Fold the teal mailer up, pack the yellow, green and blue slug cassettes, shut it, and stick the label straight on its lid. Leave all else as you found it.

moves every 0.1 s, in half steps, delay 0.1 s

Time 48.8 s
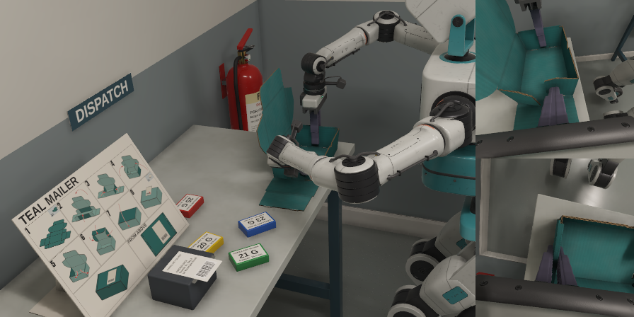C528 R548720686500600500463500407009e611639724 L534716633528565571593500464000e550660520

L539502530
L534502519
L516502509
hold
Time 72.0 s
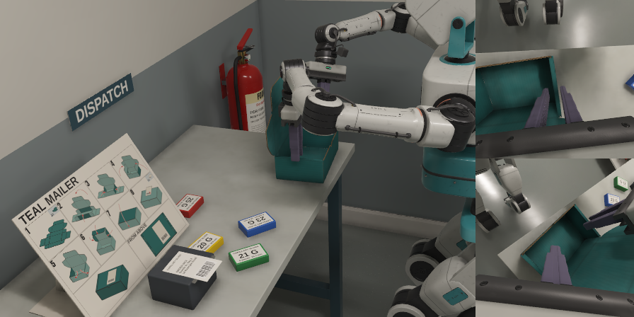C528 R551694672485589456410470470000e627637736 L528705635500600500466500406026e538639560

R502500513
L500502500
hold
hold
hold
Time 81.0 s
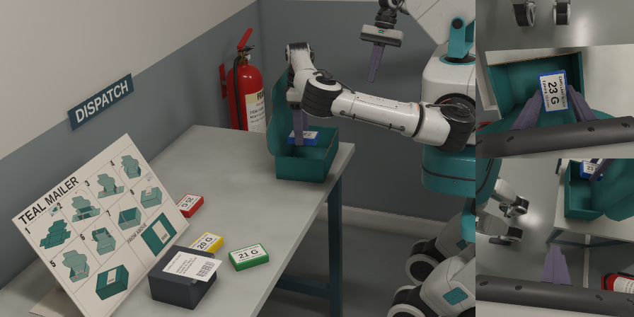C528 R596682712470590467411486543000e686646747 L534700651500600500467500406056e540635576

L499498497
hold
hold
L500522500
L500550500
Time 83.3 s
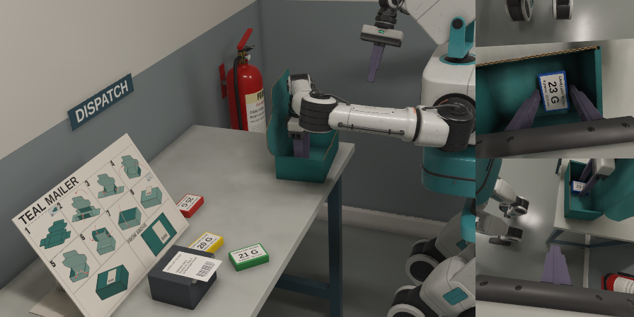C528 R596682712470590467411486543000e686646747 L533720651500600500466500406067e538645576

L494402481500496500519
L483424456500492500500
L471454429500488500500
L460484405498482499500
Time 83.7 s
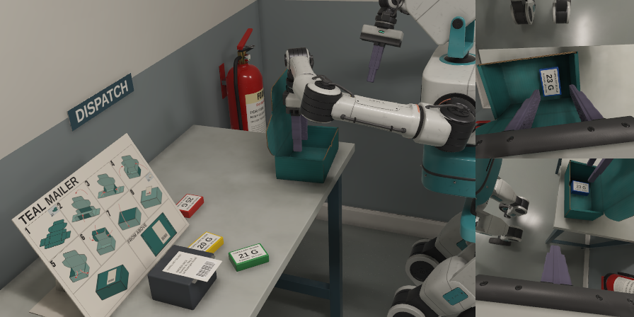C528 R597682712470590467411486543000e686646747 L531701646499600500469500405068e539636571

L454502390498480499500e505500403
L452508383500478500500
L453508381500478500500
L452510383498478499500
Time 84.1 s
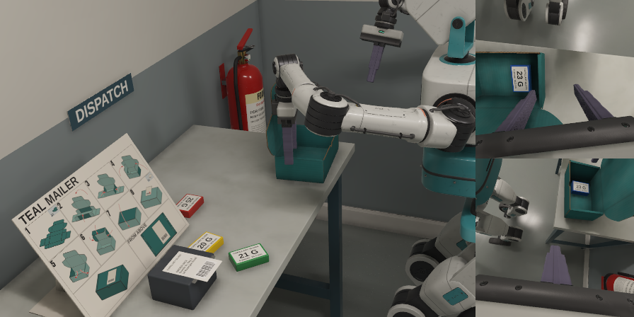C528 R596682712470590467411486543000e686646747 L522699623499600501484501401086e540636550

L451510385498478499500
L452510383498478499500
L453508381498478499500e532514428
L450508383498478499500e533512437
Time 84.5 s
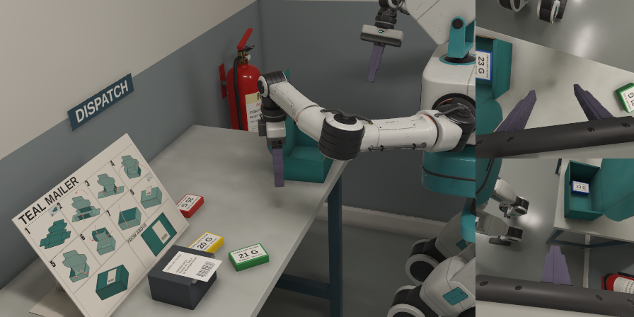C528 R596682712470590467411486543000e686646747 L511701597500600501501501400086e546641530

L449508385500478500500e533516444
L452508383500480500500e531518451
L452508383497480501500e528514461
L451508385497478501500
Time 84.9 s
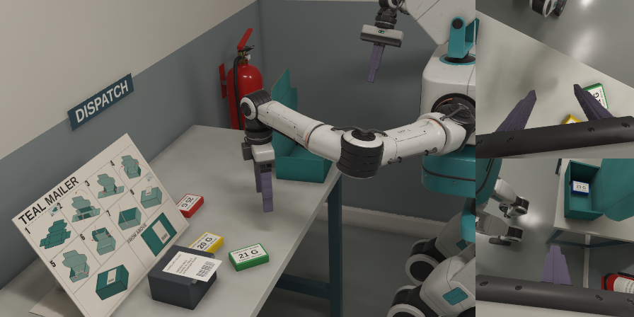C528 R596682712470590467411486543000e686646747 L501703571500600501517501401086e553645517

L453508388497478501500
L462506405498482499500
L471504429499488502500
L484502465499494502500
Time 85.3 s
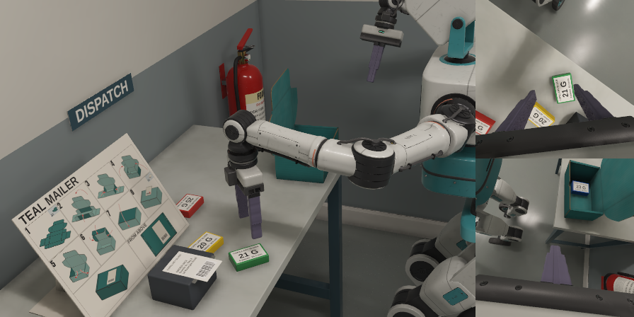C528 R596682711470590467411486543000e686646747 L491705547501600501532500405086e557647513

L495502490
hold
hold
Re502490501 L499524497e500494500
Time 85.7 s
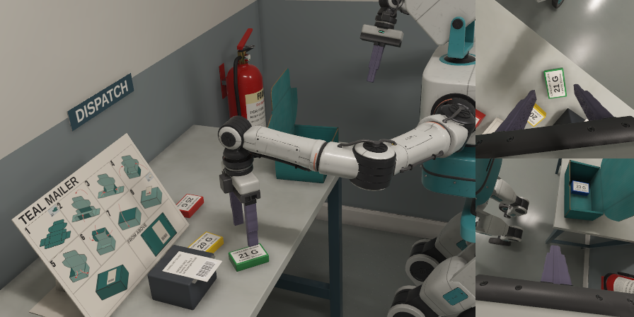C528 R596682712470590467411486543000e686646747 L489705543500600501535501406086e557648512

L497550495500498500500e501502496
L497566497
L499570497
L498558499
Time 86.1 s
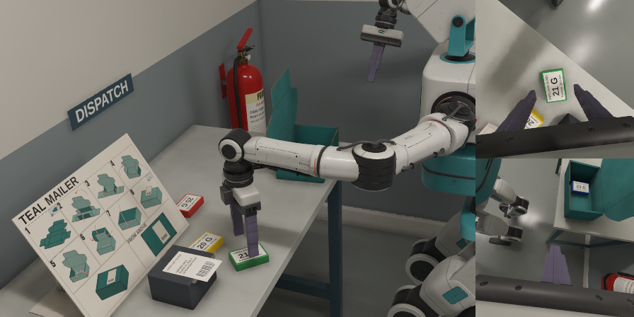C528 R596682711470590467411486543000e687645747 L489715542500600500535500406086e557649511

L498540499
L499520502
hold
L500500500
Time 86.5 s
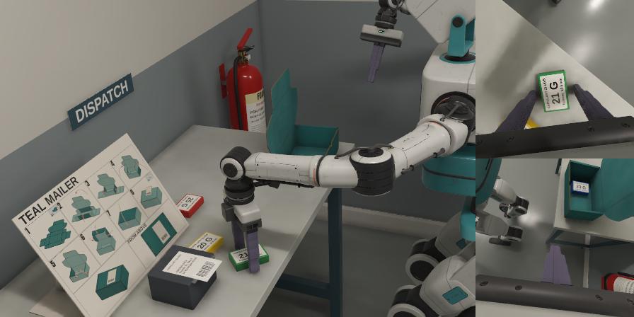C528 R596682712470590467411486543000e687645747 L488724542500600500535500406086e557651512

L500500500500500500466
hold
hold
hold
hold
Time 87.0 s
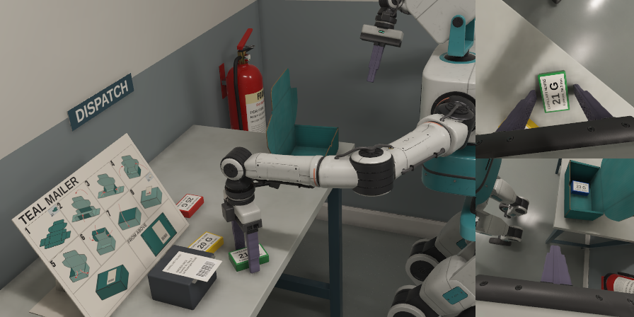C528 R596682712470590467411486543000e687645747 L488724542500600500535500406074e557651511

hold
hold
hold
L500468500
L501436503
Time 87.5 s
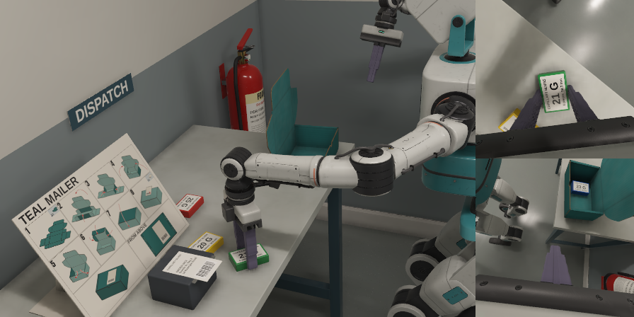C528 R596682712470590467411486543000e687645747 L489724542500600500535500406056e557651511

L514422521500504500500
L530426543500510500500
L548438566500516500500
L561448585500520500500
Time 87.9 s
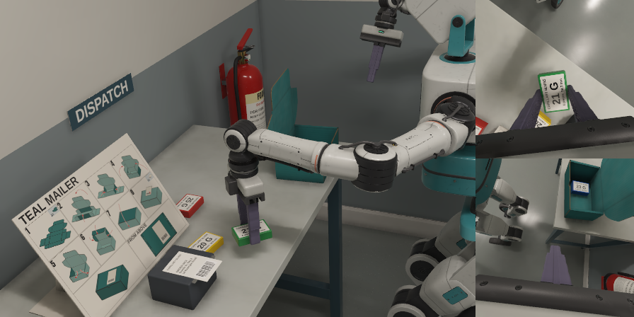C528 R596682712470590467411486543000e687645747 L493708548500600500530500405056e558648511

L564456593500520500500
L564458593501520498500e488476517
L564458593501520498500
L564460593501520498500
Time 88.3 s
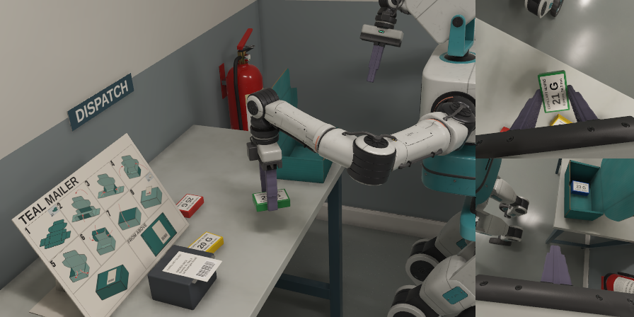C528 R596682712470590467411486543000e687645747 L507698568499600500515500401056e557645513

L561466596501520498500
L554472598501520498500
L546486603501518498500e466474560
L540498608501516498500e464474572
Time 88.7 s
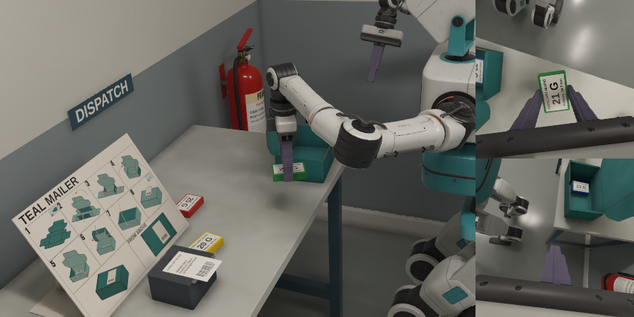C528 R596682712470590467411486543000e687645747 L519691589499600499500499400056e551640521

L533506612503514499500e466478579
L528510612502514501500e468484586
L528512614502514501500e471486594
L528510614502514501500e478486598
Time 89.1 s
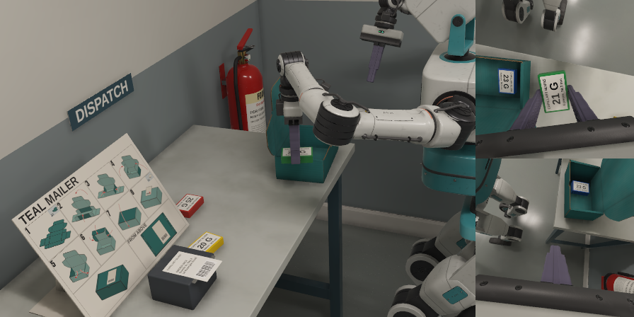C528 R596682712470590467411486543000e687645747 L526693614500600499489499401056e543635539

L528510614502514501500
L528512614502514501500
L528512612500514500500
L528510612502514501500
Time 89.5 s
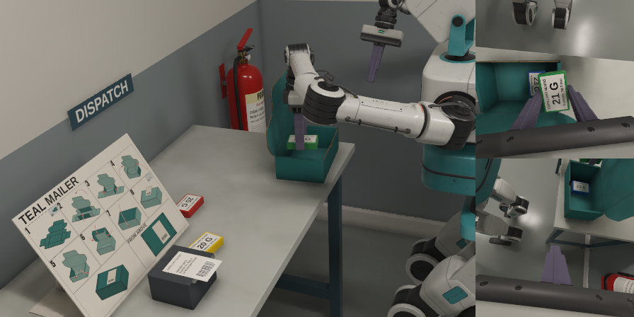C528 R596682712470590467411486543000e687645747 L533696639500600499479499402056e539633562

L528510614502514501500
L525510609502512501500
L523510592502510501500e525504584
L516506568502508501500e524502562
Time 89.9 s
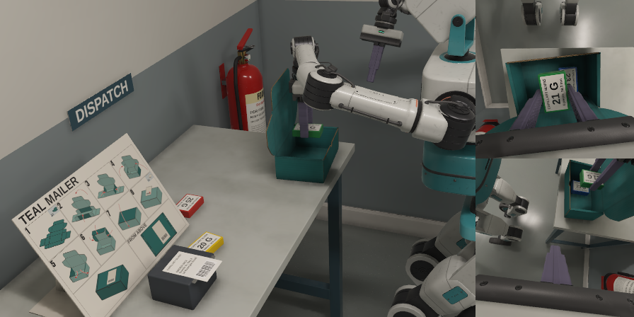C528 R596682712470590467411486543000e687645747 L539699663500600499469499405056e542635586

L505500535e514500534
L501500511502502501500
hold
hold
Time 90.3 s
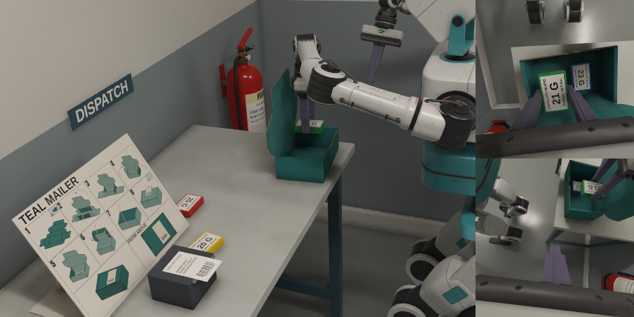C528 R596682712470590467411486543000e687645747 L540700670500600500466500406056e546635595

L499522497
L499548497
L499570497
L500576500
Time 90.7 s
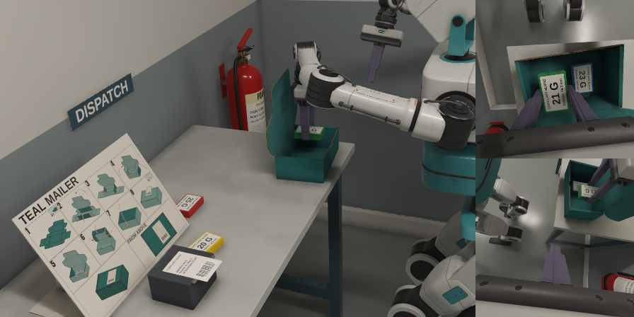C528 R596682712470590467411486543000e687645747 L540707670500600500466500406056e545638595

L500572500
L500558500
L501536498
L500518500
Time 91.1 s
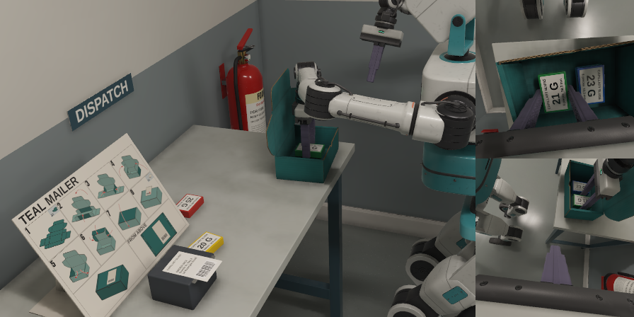C528 R596682712470590467411486543000e687645747 L540722670500600500466500406056e543646595

L500506500
L500502500500500500511
hold
hold
hold
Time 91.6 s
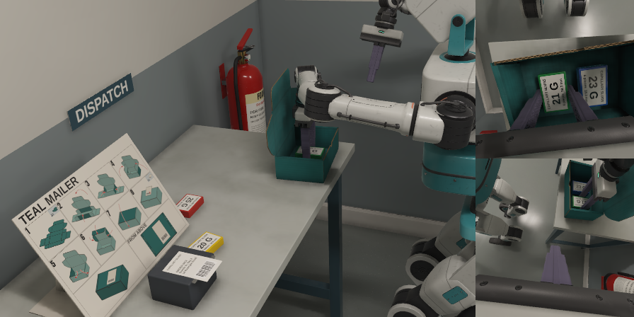C528 R596682712470590467411486543000e687645747 L540723670500600500466500406056e543647595

hold
hold
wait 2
L500466500
L501432498
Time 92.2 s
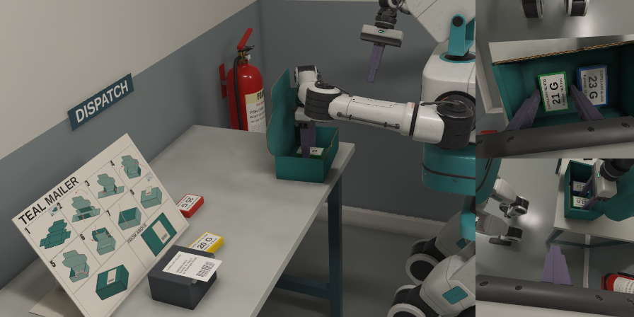C528 R596682712470590467411486543000e687645747 L540723670500600500466500406067e543647595

L499408496500498500500
L496402486498496499519
L489416463499492502500
L484440438499486504500e491456442
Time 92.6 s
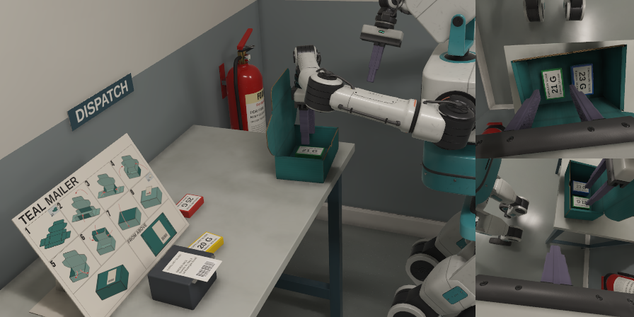C528 R596682712470590467411486543000e687645747 L540705668500600500468500405067e544638593

L479464411499480504500
L473482395497476503500
L470490385497474503500
L471490383496474505500
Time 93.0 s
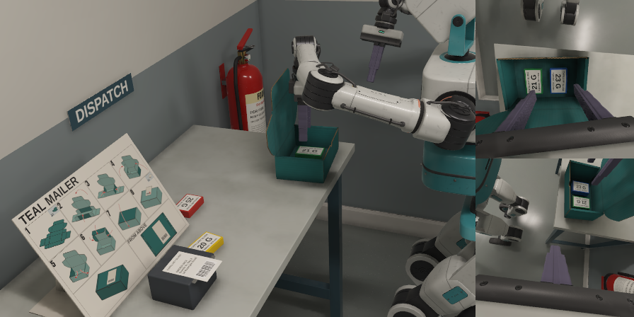C528 R596682712470590467411486543000e687645747 L535696650497600499481499402086e541631576

L471490383496474505500
L471490383496474505500
L471490383496474505500e516502398
L471490383497474503500e523502402
